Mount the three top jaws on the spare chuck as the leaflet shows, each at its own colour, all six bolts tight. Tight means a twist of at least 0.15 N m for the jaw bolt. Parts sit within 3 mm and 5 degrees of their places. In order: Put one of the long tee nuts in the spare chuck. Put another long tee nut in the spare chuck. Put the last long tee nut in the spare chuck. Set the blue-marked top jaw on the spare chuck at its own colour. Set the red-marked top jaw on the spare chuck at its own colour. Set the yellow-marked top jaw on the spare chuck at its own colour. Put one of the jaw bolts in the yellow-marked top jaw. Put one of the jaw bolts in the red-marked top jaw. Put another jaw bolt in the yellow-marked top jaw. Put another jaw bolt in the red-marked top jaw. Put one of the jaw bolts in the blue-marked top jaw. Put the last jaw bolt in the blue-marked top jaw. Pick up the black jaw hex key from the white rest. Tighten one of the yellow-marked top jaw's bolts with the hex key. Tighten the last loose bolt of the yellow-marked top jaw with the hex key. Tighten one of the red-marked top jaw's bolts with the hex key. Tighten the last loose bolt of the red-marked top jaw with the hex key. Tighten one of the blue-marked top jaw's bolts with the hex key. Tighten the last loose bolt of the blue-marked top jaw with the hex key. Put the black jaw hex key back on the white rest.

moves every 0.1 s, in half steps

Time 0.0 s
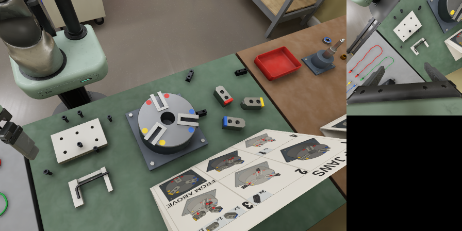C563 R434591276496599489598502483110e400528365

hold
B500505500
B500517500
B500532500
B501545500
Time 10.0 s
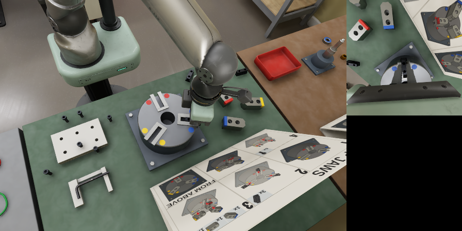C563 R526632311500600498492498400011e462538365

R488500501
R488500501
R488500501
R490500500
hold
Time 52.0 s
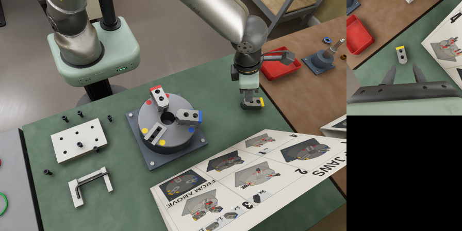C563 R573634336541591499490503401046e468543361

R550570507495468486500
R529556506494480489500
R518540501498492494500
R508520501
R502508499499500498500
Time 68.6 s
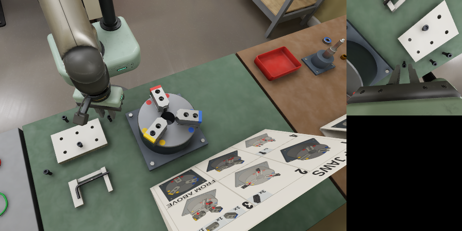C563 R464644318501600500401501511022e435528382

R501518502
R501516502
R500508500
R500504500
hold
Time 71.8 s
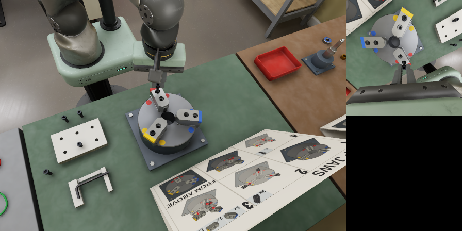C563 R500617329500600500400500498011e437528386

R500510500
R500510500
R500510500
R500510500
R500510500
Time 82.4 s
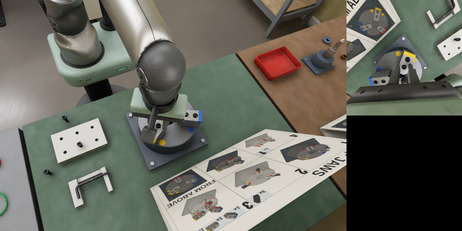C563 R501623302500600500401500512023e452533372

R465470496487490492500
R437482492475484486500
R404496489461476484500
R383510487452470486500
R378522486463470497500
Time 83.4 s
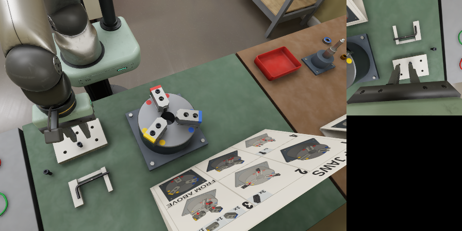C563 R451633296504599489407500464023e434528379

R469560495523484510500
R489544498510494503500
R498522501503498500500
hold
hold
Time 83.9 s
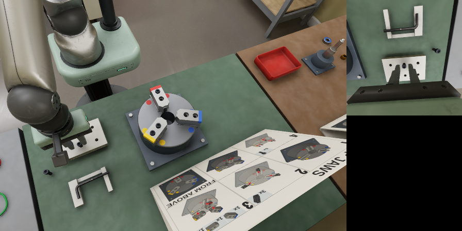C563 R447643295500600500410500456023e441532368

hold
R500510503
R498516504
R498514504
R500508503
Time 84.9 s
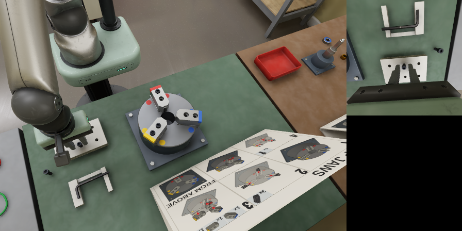C563 R446646296500600500410500457014e441532367

hold
hold
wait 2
R500480500
R503458500497500500500
R505436504492500499500
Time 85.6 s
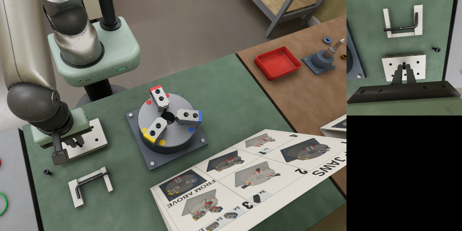C563 R447642296500600499410500457011e439531370

R513420508485500496500
R532410516471498491500
R555410527462496486500
R576420535464496485500
R590434540472496483500
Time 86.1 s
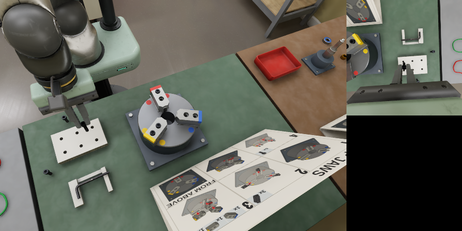C563 R458618302510596473411496455011e422527395

R599448546488496487500
R603460551505496494500
R609474549522496503500
R609484549534496512500
R605498547538496517500
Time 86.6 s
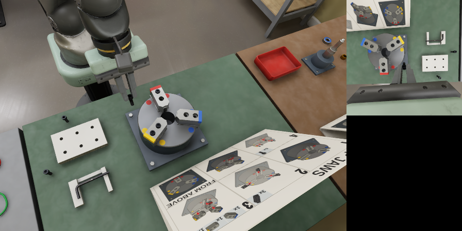C563 R487608315512597481412501453011e425527394

R595508544534496519500
R569522533524496515500
R542532519513498510500
R519532508
R506530501
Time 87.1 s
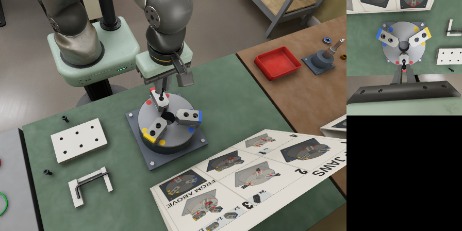C563 R503614323499600500413499451011e441528383

R500518500
hold
hold
hold
R499502498
R497506500
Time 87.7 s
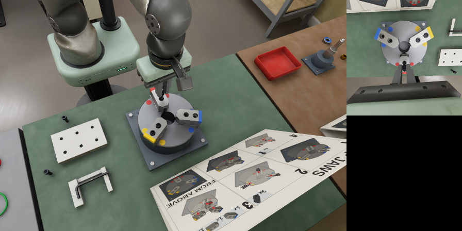C563 R503617323500600500413500451011e441529382

R497508500
R500510500
R500510500
R500510500
R500510500
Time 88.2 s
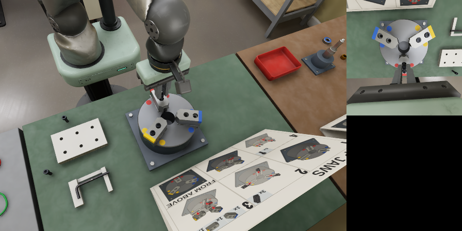C563 R503619323500600500413500451011e442529382

R500510500
R500510500
R500510500
R500510500
R500508500
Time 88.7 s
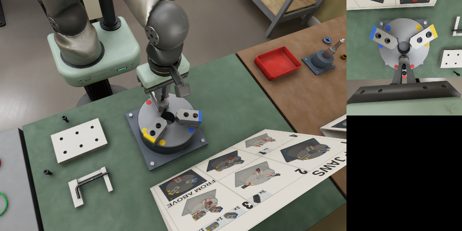C563 R503622323500600500413500451011e443529381

R500508500
R500510500
R500508500
hold
hold
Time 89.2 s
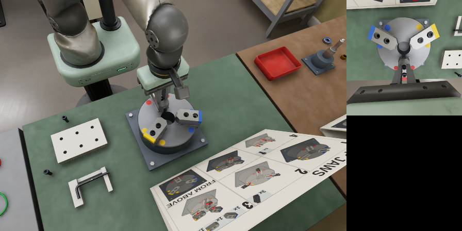C563 R503624323500600500413500451011e443529381

R500500500500500500514
R500500500500500500512
hold
hold
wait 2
R497482500
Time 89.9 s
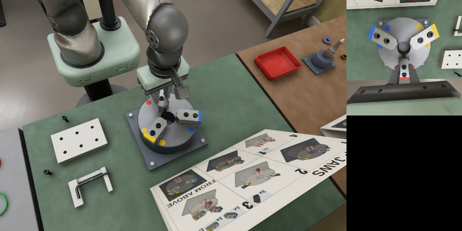C563 R503624323500600500413500451023e443529381

R487466500498502497500
R458466497491504492500
R428476494484508485500
R398488491472510479500
R378500491464512479500e380500590
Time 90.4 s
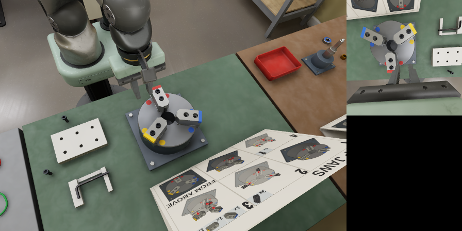C563 R491617322508599490411503455023e427527393

R370510490469512485500
R373520490478512494500
R374528489494514505500
R374536489511514512500
R380548487526514515500
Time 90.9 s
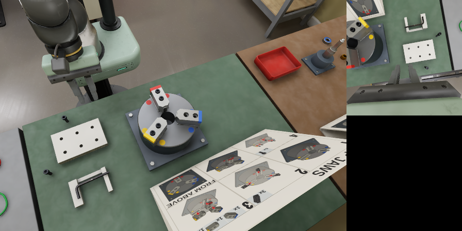C563 R456622319513595471406502465023e409529408

R387558489538514517500
R411568491538512514500
R437574492532510509500
R465562496518506504500
R486546498507502502500
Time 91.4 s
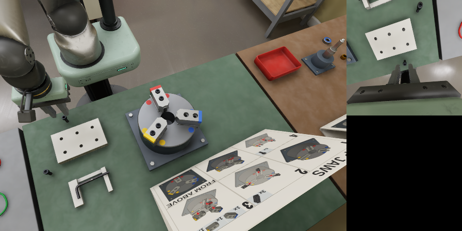C563 R432641316501600500403501476023e425527388

R496524501
hold
hold
hold
hold
hold
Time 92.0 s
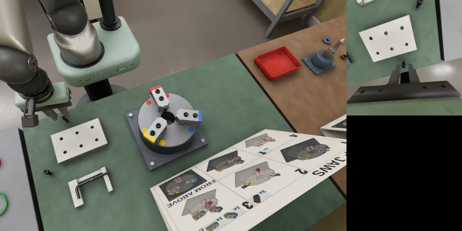C563 R431644316500600500403500476023e427527385

R501508502
R502516503
R502514503
R501508502
R500504500
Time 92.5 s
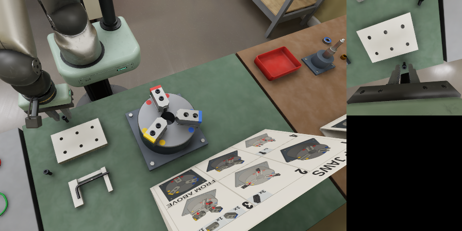C563 R431647317500600500403500476023e429527384

hold
hold
R500500500500502500478
hold
hold
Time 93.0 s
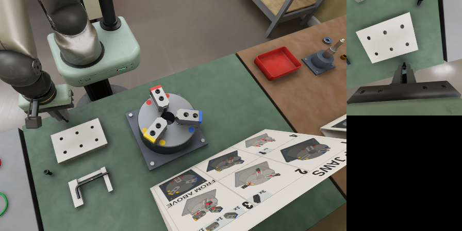C563 R431647317500600500403500477011e429527383

hold
hold
hold
R502478499
R506452501497498500500
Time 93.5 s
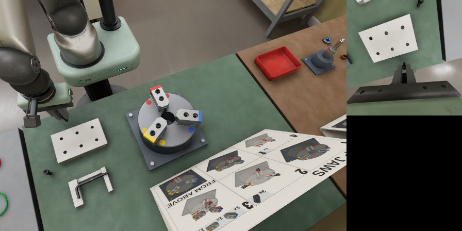C563 R432644317500600500403500476011e428527385

R520424500489498498500
R538402497479498496500
R562400496471498491500
R584412495467500489500
R602428494470498487500
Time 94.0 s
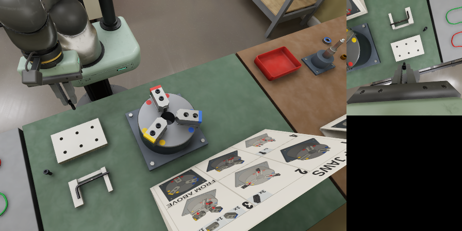C563 R448619316507597476403501475011e411528406

R612440494478496484500
R618452492488496484500
R623460491495496486500
R627472490507496492500
R627480490517498500500
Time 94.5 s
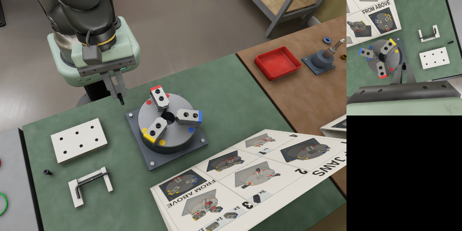C563 R478608314517594471404509472011e417527401

R629488489525498506500
R628494492530496513500
R626506491529496519500
R617518493526498518500
R588530494518500514500
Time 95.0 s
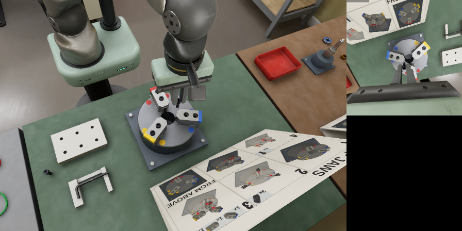C563 R515609312503600498404502472011e448531377

R554538495509500508500e567526465
R524536499504500502500
R507532500
R498518497500500500500
hold
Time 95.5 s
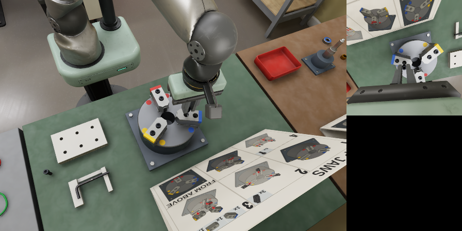C563 R520616311500600501404500472011e457535372

R500500500
R500500500
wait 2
R500502500
R500506500
R500508500
R499510498
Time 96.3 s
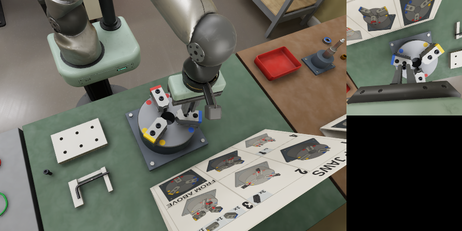C563 R520618311500600500404500472011e458535372

R499510498
R500510500
R500510503
R498510501
R500510500
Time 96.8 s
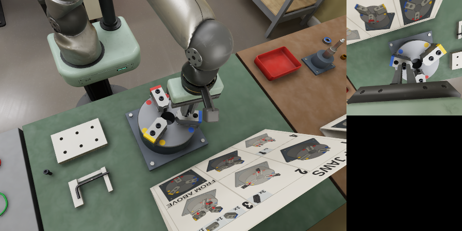C563 R520621311500600501404500472011e458535371

R502510499
R500510500
R500508500
R500508500
R500510500
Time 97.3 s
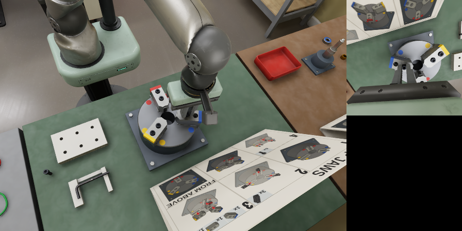C563 R520623311500600501404500472011e459535371

R500508500
hold
hold
hold
R500500500500500500514
R500500500500500500511
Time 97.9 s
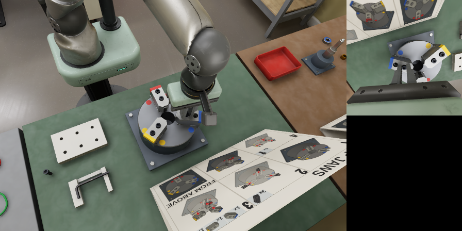C563 R520624311500600501404500472024e459535371

hold
hold
hold
hold
R497482500
R489464496499502498500
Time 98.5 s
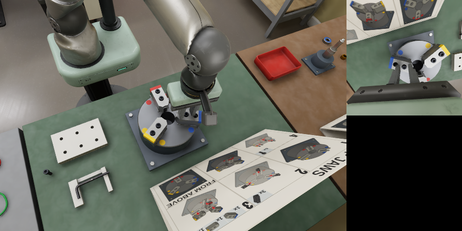C563 R520622311500600501404500472022e458535371

R462460486492504493500
R434466475486508488500
R405476466477510482500
R389488458470512480500
R381498457470514483500
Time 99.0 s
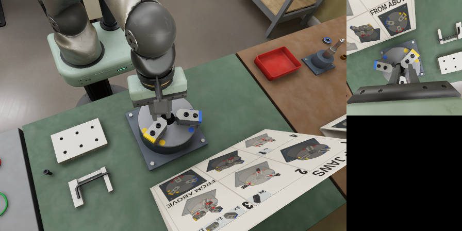C563 R500615303513598483403509479022e440528381

R382504456472514486500
R382510456477512492500
R381514457484514499500
R383520457496514505500
R385526456506514508500
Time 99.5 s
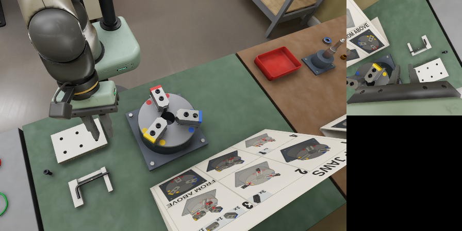C563 R467618291514593465401511489022e428527388

R387532455518514511500
R386538458527514512500
R392548458533514511500
R399558461534512509500
R419568468530510507500
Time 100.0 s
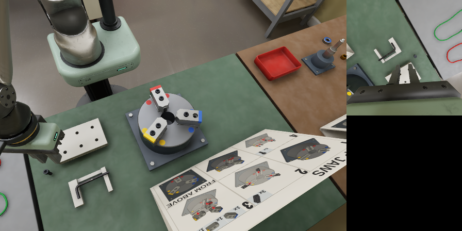C563 R436630279502599489400502504022e437531367

R443572480522510503500
R470560490511508502500
R489544496506504501500
R500522500
hold
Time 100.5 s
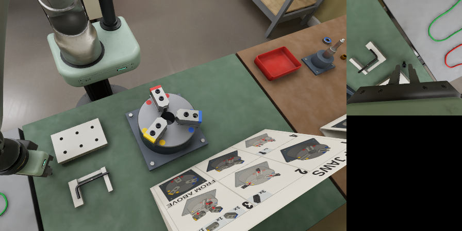C563 R428644276500600501400500509022e441538352

hold
hold
R500508500498500501500
R500516503
R501516504
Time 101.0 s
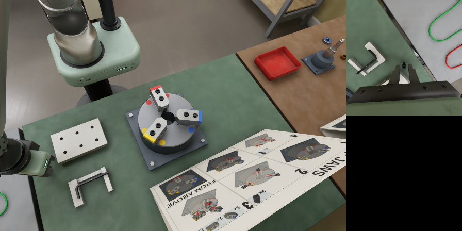C563 R428646276500600500400500509022e441538352

R501508502
hold
R500502500
R500502500500500500478
R500500500
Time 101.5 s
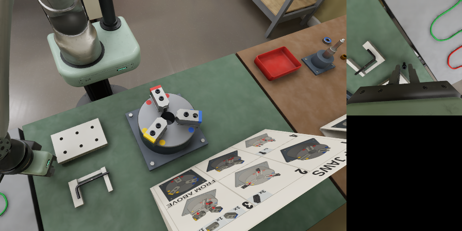C563 R429647277500600500400500509022e441538351

hold
hold
hold
hold
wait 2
R500478500497498500500
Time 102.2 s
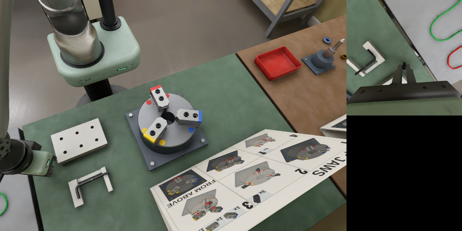C563 R429647277500600500400500509011e441538351

R506452501494494499500
R520424507489486498500
R537406513482478499500
R560402523473474500500
R581410529469472498500
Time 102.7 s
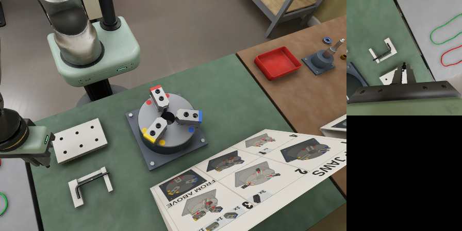C563 R437626280502599485400501494011e435530371

R599426533469472495500
R606440536471472494500
R613450538478472494500
R616458538486472495500
R619470539496470498500
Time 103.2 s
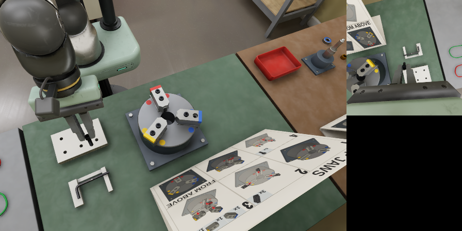C563 R466610290513592464406501467011e427527391

R621476542504470499500
R621482542512472506500
R623488541518472511500
R624494540524472515500
R621502539526472518500
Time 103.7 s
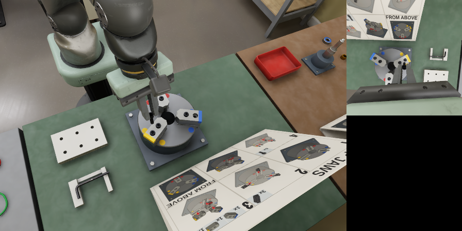C563 R500605302514597480418500443011e438528383

R620512540526472521500
R610522538523474520500e596534448
R581532529515480514500e577532465
R550540517508486507500
R522538506504492502500
